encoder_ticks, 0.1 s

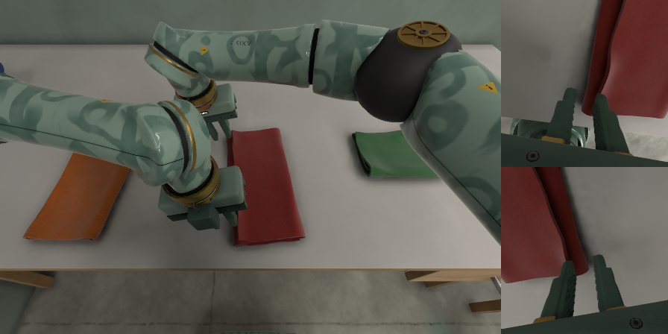R joints 108 -10 -101 63 -130 107 36, 567 66 848, 19 -19 -96, -5 98 -20, 20. L joints 101 30 -92 134 110 -94 137, 357 46 849, 1 -19 -98, 8 -98 19, 20. Torso joints 203. Base. Head 0 54. Camera 201 0 1226, 58 0 -81, 0 -100 0
3271,1931,898,2764,568,3264,2455,20,3199,2388,996,3567,3297,978,3608,20,203,0,0,2048,2047,2666

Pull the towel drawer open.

3268,1937,911,2772,573,3248,2462,20,3218,2383,987,3566,3323,964,3616,20,204,0,0,2048,2047,2667
